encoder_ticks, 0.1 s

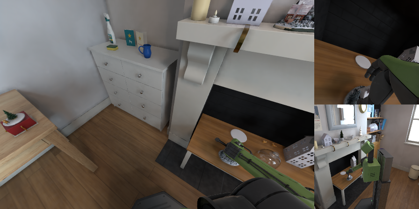R joints -29 54 99 -64 104, 322 -546 122, 12 -11 -99, 30 -94 14, 54, tips 15 12 124, 21 81 125, 3 82 125, -13 82 122. Torso joints 545. Base. Head -14 45. Camera 129 -20 833, 69 -17 -70, -25 -97 0
1721,2660,3176,1323,3227,54,15,12,124,21,81,125,3,82,125,-13,82,122,545,0,0,2048,1886,2557

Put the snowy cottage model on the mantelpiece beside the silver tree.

1670,2704,3162,1425,3211,54,15,12,124,21,81,125,4,82,125,-13,82,122,545,0,0,2048,1887,2556
